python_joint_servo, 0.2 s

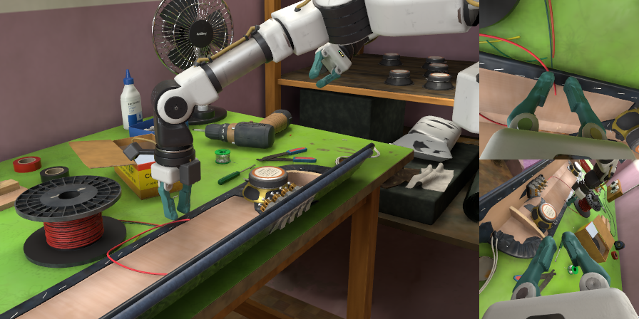R joints 46 81 66 96 -1 43 -159, 484 9 208, -6 92 -39, 52 37 77, 9. L joints -3 90 -59 61 -105 -62 126, 537 405 38, 4 1 -100, 2 -100 -1, 14. Torso joints 732. Camera -52 956 423, 59 -73 -35, -78 -62 -3
right.servo_j([0.807, 1.407, 1.153, 1.674, -0.015, 0.755, -2.777])
right.gripper.move(0.009)
left.servo_j([-0.051, 1.570, -1.030, 1.056, -1.826, -1.077, 2.205])
left.gripper.move(0.014)
torso.move(0.732)

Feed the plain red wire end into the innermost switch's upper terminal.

right.servo_j([0.808, 1.407, 1.153, 1.675, -0.015, 0.755, -2.777])
left.servo_j([-0.093, 1.530, -1.031, 1.171, -1.776, -1.028, 2.319])
